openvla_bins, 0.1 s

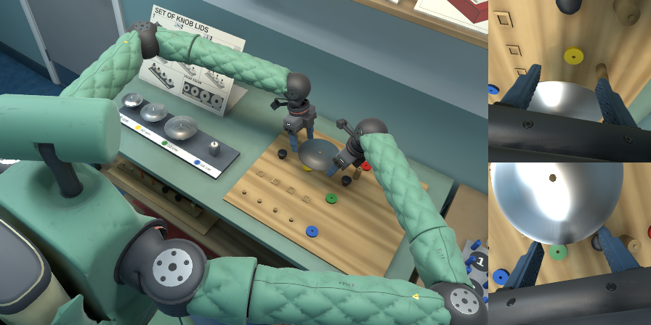R 296 12 1305, -24 44 86, 71 -53 47, 70. L 194 -67 1367, 18 77 61, 70 -54 47, 71. Base. Camera 1124, 4 -64 -77

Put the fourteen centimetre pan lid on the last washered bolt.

111 127 128 128 128 128 162 111 126 129 128 128 128 163 128 128 128
